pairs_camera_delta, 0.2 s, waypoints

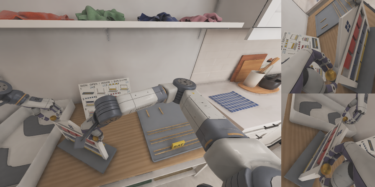R -202 198 423, 1 82 58, -94 -19 29, 34, tips 14 22 124, 24 71 125, 6 71 125, -10 41 61, -22 40 56. L -484 131 516, 0 82 58, -91 24 -35, 34, tips 15 -22 124, 24 -71 125, 6 -71 125, -10 -40 61, -22 -40 56. Base. Head -22 35. Camera 645, 0 -82 -57

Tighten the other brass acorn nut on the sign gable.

R: position x=+0 y=-1 z=-1 rotation rx=+0.0 ry=-21.3 rz=-14.9 grip=+1 thumb thumb_x=+0 thumb_y=+0 thumb_z=+0 index index_x=+0 index_y=+0 index_z=+0 middle middle_x=+0 middle_y=+0 middle_z=+0 ring ring_x=+0 ring_y=+0 ring_z=+2 little little_x=+0 little_y=+0 little_z=+2 | L: position x=+0 y=+0 z=-1 rotation rx=+0.0 ry=-21.7 rz=-15.2 thumb thumb_x=+0 thumb_y=+0 thumb_z=+0 index index_x=+0 index_y=+0 index_z=+0 middle middle_x=+0 middle_y=-1 middle_z=+0 ring ring_x=+0 ring_y=+0 ring_z=+2 little little_x=+1 little_y=+0 little_z=+4 | base forward=+0 left=+0 turn_left=+0.0
